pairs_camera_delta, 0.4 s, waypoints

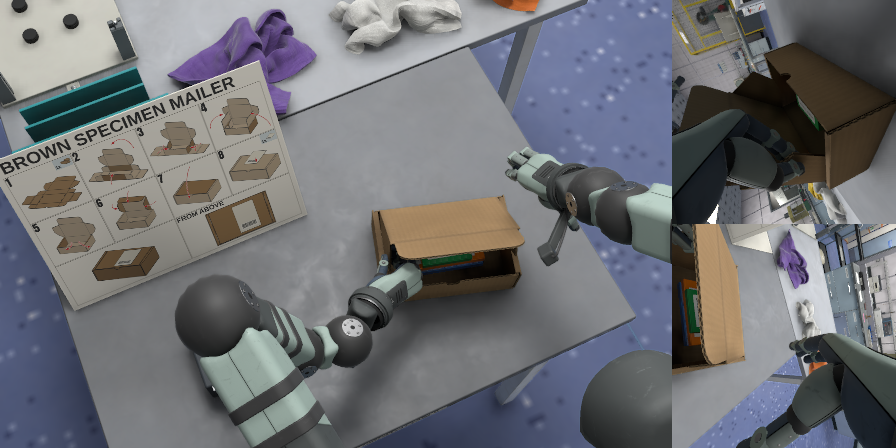R 294 -37 1160, 31 29 91, -61 -66 42, 81, tips 12 -22 97, 17 100 99, 3 101 98, -11 101 96. L 88 54 1263, -13 -55 83, -98 20 -2, 0, tips 12 -29 104, 17 -38 104, 6 -40 106, -10 -42 101. Base. Camera 1287, -2 -40 -92

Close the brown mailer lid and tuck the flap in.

R: position x=-66 y=+21 z=-4 rotation rx=-17.3 ry=+6.1 rz=+23.1 grip=-1 thumb thumb_x=+0 thumb_y=+0 thumb_z=+0 index index_x=+0 index_y=+3 index_z=-3 middle middle_x=+0 middle_y=+0 middle_z=+0 ring ring_x=+0 ring_y=+1 ring_z=+0 | L: position x=+0 y=+0 z=+1 rotation rx=-0.1 ry=+0.0 rz=+0.0 thumb thumb_x=+3 thumb_y=-31 thumb_z=-16 index index_x=-2 index_y=+19 index_z=-12 middle middle_x=-2 middle_y=+10 middle_z=-6 ring ring_x=-1 ring_y=+3 ring_z=-1 | base forward=+0 left=+0 turn_left=+0.0
